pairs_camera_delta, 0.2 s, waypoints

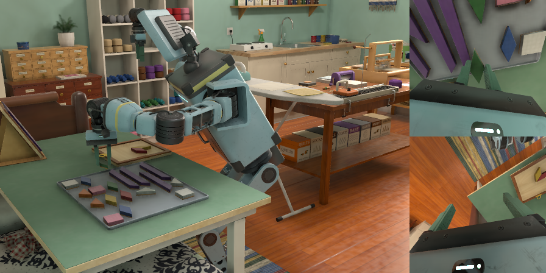R -325 -396 2276, 1 96 28, 29 27 -92, 110. L -381 94 1704, 1 96 28, -98 6 -17, 30. Base. Camera 1455, -1 -96 -28

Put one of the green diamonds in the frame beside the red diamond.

R: position x=+0 y=+0 z=+0 | L: position x=+15 y=-30 z=+49 rotation rx=+0.1 ry=+4.3 rz=+1.3 grip=-3 | base forward=+0 left=+0 turn_left=+0.0
